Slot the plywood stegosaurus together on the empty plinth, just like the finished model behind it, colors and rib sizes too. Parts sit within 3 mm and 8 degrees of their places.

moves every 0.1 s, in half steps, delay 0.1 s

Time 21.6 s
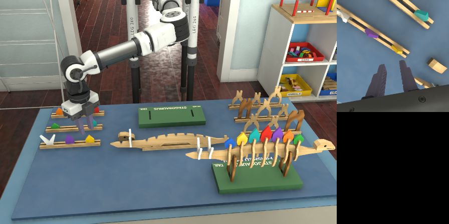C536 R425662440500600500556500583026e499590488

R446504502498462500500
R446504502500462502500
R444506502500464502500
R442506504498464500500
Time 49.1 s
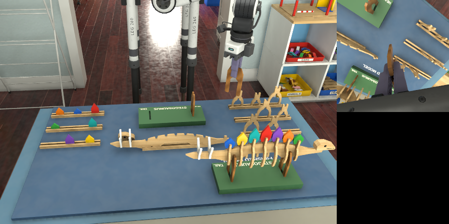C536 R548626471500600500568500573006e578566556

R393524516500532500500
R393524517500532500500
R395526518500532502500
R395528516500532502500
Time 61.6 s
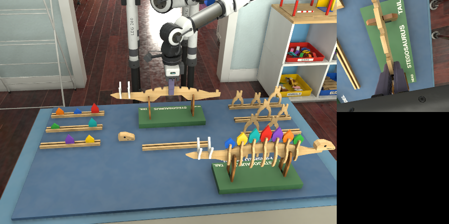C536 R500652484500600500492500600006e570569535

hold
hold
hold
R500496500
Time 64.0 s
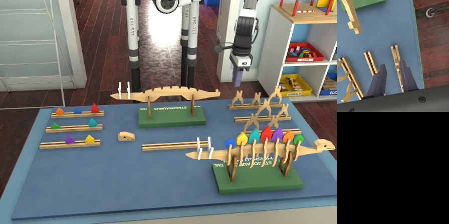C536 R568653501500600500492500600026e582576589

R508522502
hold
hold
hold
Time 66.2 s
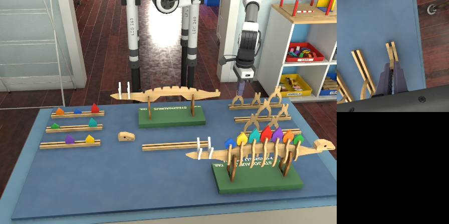C536 R570662502500600500492500600005e583580589

R492426498500516500500
R482410493500528500500
R466408491500536500500
R452416488500538500500
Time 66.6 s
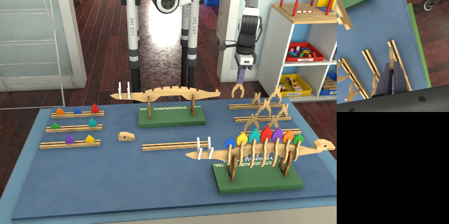C536 R566645501501600500510500599005e581571589

R443428486500538500500
R435440483502538502500
R429452483502538502500
R425462481500538500500
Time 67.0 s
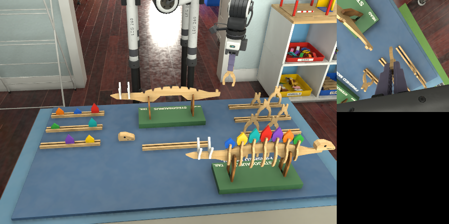C536 R553632498500600500538500593005e580565584

R423470481500538500500
R421474481500538500500
R421478481500538502500
R421482481500538502500
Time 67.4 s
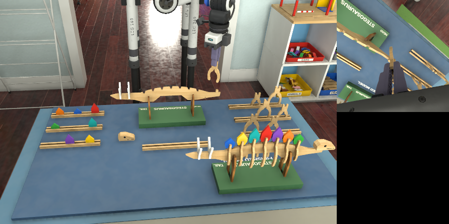C536 R536626494500600500562500578005e580562574

R421486481500538500500
R419490481500538500500
R417490480500538500500
R417492480500538502500
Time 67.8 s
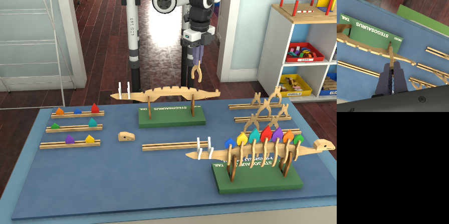C536 R519623490501600500581500558005e577561559

R415494480500538502500
R413494478500538500500
R409498478498538500500
R407504478498538500500
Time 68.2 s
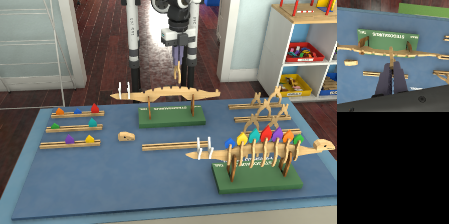C536 R503622486500600500593500536005e573561547

R411514480500536500500
R421526481500530500500
R446542488500522502500
R474554495500514502500
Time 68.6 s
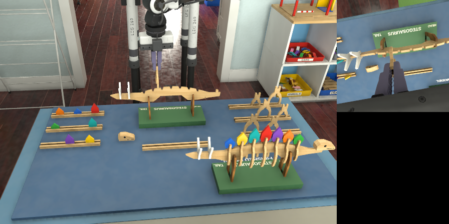C536 R484628482500600500599500511005e563564527

R494554500e499518488
R500546500e500512494
R500526500e500508496
hold
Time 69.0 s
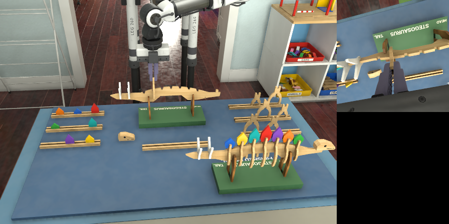C536 R483637482500600500600500509005e563567525

hold
hold
R498508502
R496516504
R498520504500502500500
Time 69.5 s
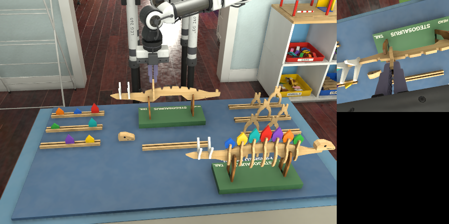C536 R483639482500600500600500509005e563568524

R500520502
R500518500
R500518500
R502518500
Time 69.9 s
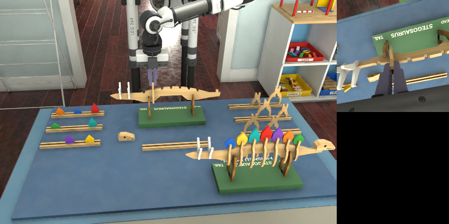C536 R483642482500600500600500508005e563570524

R504514500
R504510500
R504506500
hold
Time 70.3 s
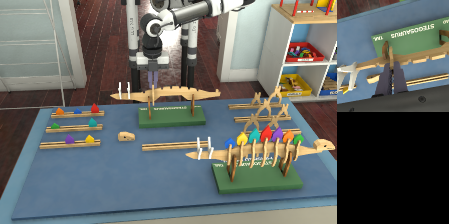C536 R483644482500600499600500508005e563571524

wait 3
R500502500500500500510
hold
hold
R500500500
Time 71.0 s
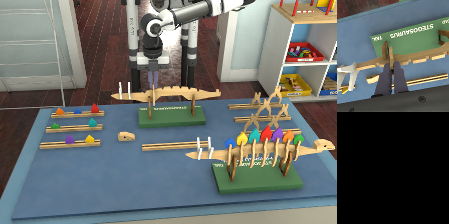C536 R483644482500600499600500508015e563571524

R500496500
R502480500
R504466498500498500500
R514464495500492500500
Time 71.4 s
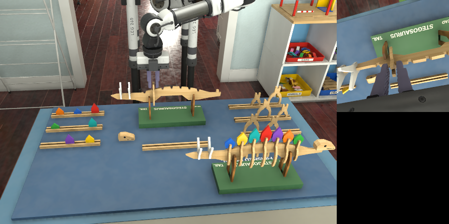C536 R484642483500600499600500508015e563569525

R526472493502486500511
R551482486500478500500
R573492481500470500500
R583500477500464500500
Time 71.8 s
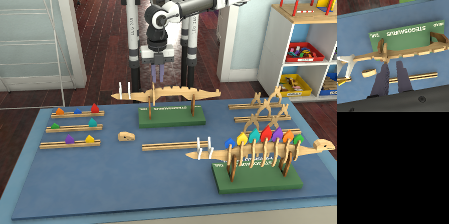C536 R491636480500600500598500521018e568567532

R581504477500464500500
R575508479500464500500
R573508481500464498500
R573508481500464498500
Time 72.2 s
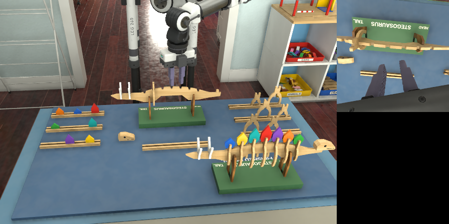C536 R508637476499600500589501546026e573568540

R571508481500464500500
R569510481500464500500
R569512481500464500500
R567512481500464498500
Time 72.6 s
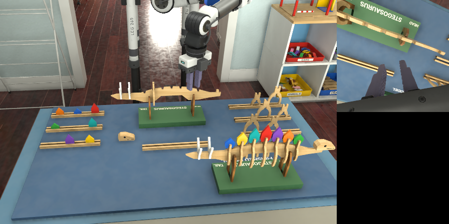C536 R523639472500600500574500568026e575569546

R567512483500464498500
R567510483500464500500
R569512481500464500500
R569512481500464500500
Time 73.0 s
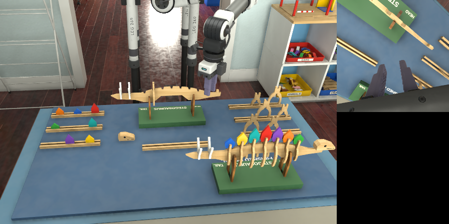C536 R537641468500600500553500585026e577570548

R569514481500464498500
R569514481498462498500
R571516481498464500500
R575516481500464500500
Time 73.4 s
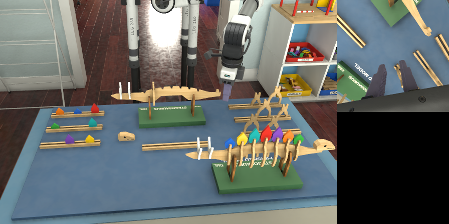C536 R552644463500600500528500596026e578572549

R577520481500464498500
R575526479500464498500
R573528479500466500500
R557530484500474500500
